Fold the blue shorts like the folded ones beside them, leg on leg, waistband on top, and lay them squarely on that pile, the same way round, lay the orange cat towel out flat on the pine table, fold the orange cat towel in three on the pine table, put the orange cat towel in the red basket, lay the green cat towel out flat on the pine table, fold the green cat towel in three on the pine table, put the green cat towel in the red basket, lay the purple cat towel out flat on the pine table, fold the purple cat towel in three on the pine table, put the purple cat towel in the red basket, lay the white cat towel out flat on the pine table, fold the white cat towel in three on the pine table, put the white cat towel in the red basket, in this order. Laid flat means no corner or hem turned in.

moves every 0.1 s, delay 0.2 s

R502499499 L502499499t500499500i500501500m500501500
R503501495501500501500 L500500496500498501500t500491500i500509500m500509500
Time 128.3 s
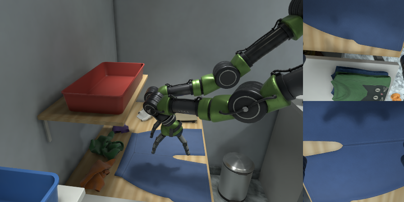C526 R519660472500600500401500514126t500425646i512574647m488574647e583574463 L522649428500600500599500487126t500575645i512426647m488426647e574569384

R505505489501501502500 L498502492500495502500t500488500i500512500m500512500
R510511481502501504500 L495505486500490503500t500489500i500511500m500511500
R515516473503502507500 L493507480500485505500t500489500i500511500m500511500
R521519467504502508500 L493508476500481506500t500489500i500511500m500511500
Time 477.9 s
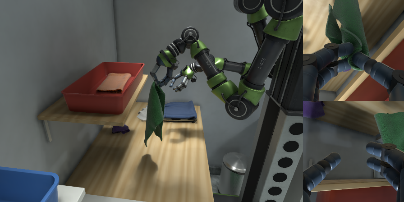C526 R534617530433568471544504410035t500474645i512525646m488525647e664582520 L509586469471596505410474465000t500507641i512492644m488492643e590593429

R503530477495504495500
R503530477496504495500
R504531478497505496500
R504531478497506497500
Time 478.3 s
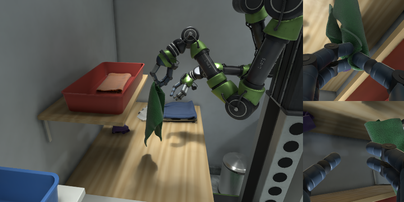C526 R534627522437570468540495408035t500474645i512525646m488525647e663584528 L509586469471596505410474465000t500507641i512492644m488492643e590593429

R504531478498507499500
R504531477499507501500
R503530476500507504500
R503528475501508507500
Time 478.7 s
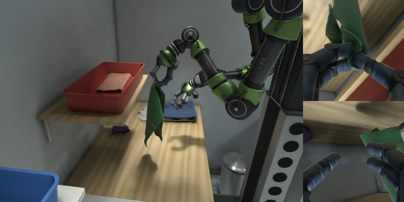C526 R535640514437572471532490406035t500474645i512525646m488525647e657585539 L509586469471596505410474465000t500507641i512492644m488492643e590593429

R502520475501507510500
R502513477501506512500
R501506479500504513500
R502503480500502513500
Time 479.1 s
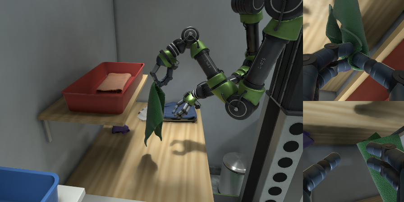C526 R536648507430567476525492404035t500474645i512525646m488525647e651587545 L509586469471596505410474465000t500507641i512492644m488492643e590593429

R502500481499501514500
R503498481499500514500
R503496482498499514500
R504494482498499513500
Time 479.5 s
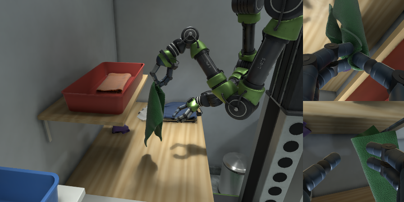C526 R536649500420556479522496403035t500474645i512525646m488525647e644588550 L509586469471596505410474465000t500507641i512492644m488492643e590593429

R504493483497498513500
R505491482497498513500
R506491482497497513500
R507490482496496513500
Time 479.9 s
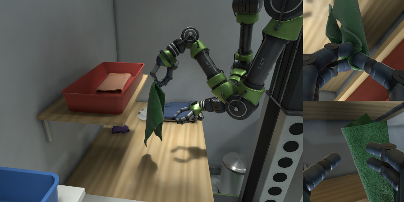C526 R536648494412542478524497403035t500474645i512525646m488525647e638589552 L509586469471596505410474465000t500507641i512492644m488492643e590593429

R508490483496496513500
R509490483496496513500
R509490484496496512500
R508491485496496510500
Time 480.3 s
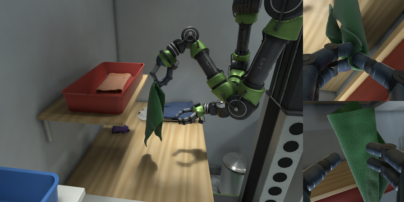C526 R538644488407525472528497404035t500474645i512525646m488525647e633590553 L509586469471596505410474465000t500507641i512492644m488492643e590593429

R507492488497497508500
R506494491498497506500
R504496495
hold
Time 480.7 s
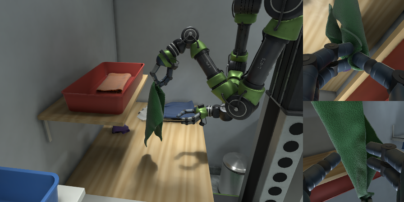C526 R541641483406513467532496405035t500474645i512525646m488525647e630590553 L509586469471596505410474465000t500507641i512492644m488492643e590593429

hold
hold
R500506500
R499513500500501500500
R498523500500502499500
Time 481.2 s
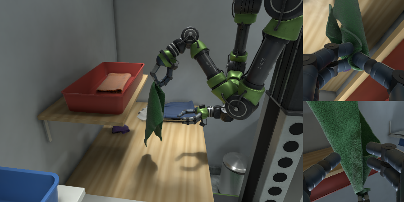C526 R541640482407511466534496406035t500474645i512525646m488525647e630590553 L509586469471596505410474465000t500507641i512492644m488492643e590593429

R498530500
R497535500500503499500
R497537500501503499500
R497537500501503499500
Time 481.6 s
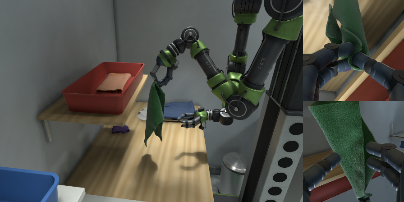C526 R541646483406511467532496405035t500474645i512525646m488525647e628591549 L509586469471596505410474465000t500507641i512492644m488492643e590593429

R497537500501502498500
R497534500500502498500
R497530500500502498500
R498524501
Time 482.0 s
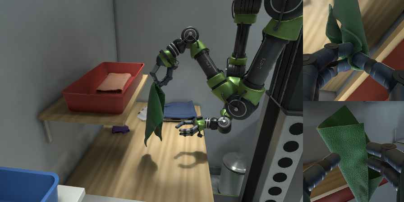C526 R539661483405512471529497404035t500474645i512525646m488525647e623594537 L509586469471596505410474465000t500507641i512492644m488492643e590593429

R499518501
R500510500501501499500
hold
R501501500
